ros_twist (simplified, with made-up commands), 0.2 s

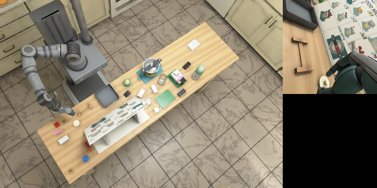R 380 -239 74, 10 -5 -99, 80 60 5, 16, tips 13 19 104, 13 60 106, 5 36 62. Base. Camera 871 -134 1500, -22 24 -95, 59 80 7

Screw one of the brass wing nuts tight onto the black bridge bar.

twist: {linear: {x: -0.013, y: -0.182, z: -0.060}, angular: {x: 0.19, y: 0.32, z: 0.15}}
gripper: {position: 0.016}
thumb: {thumb_x: 0.000, thumb_y: 0.000, thumb_z: 0.000}
index: {index_x: 0.000, index_y: 0.000, index_z: 0.000}
middle: {middle_x: 0.000, middle_y: 0.000, middle_z: 0.000}
cmd_vel: {linear: {x: 0.000, y: 0.000}, angular: {z: 0.00}}
